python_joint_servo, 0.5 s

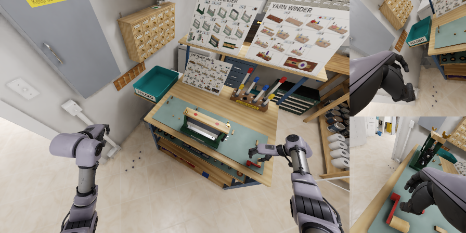R joints 28 41 50 74 -93 -81, 443 -519 84, -18 11 -98, 51 86 0, 36, tips 15 22 124, 23 73 125, 5 72 125, -11 40 66, -27 38 60. L joints 13 21 126 13 -99 17, 488 357 290, 4 3 -100, -99 -14 -4, 17, tips 16 -24 108, 23 -69 110, 5 -44 74, -11 -40 66, -27 -38 60. Torso joints 649. Base. Head 0 55. Camera 232 0 852, 57 0 -82, 0 -100 0
right.servo_j([0.488, 0.714, 0.873, 1.285, -1.619, -1.406])
right.gripper.move(0.036)
right.move_thumb(0.015, 0.022, 0.124)
right.move_index(0.023, 0.073, 0.125)
right.move_middle(0.005, 0.072, 0.125)
right.move_ring(-0.011, 0.040, 0.066)
right.move_little(-0.027, 0.038, 0.060)
left.servo_j([0.225, 0.367, 2.199, 0.222, -1.731, 0.289])
left.gripper.move(0.017)
left.move_thumb(0.016, -0.024, 0.108)
left.move_index(0.023, -0.069, 0.110)
left.move_middle(0.005, -0.044, 0.074)
left.move_ring(-0.011, -0.040, 0.066)
left.move_little(-0.027, -0.038, 0.060)
torso.move(0.649)
base.move(0.000, 0.000, 0.000)
head.move(0.002, 0.961)

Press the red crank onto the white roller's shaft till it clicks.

right.servo_j([0.389, 0.694, 0.940, 1.308, -1.562, -1.403])
left.servo_j([0.227, 0.365, 2.198, 0.221, -1.731, 0.288])
left.gripper.move(0.018)
left.move_index(0.023, -0.070, 0.110)
left.move_ring(-0.012, -0.040, 0.065)
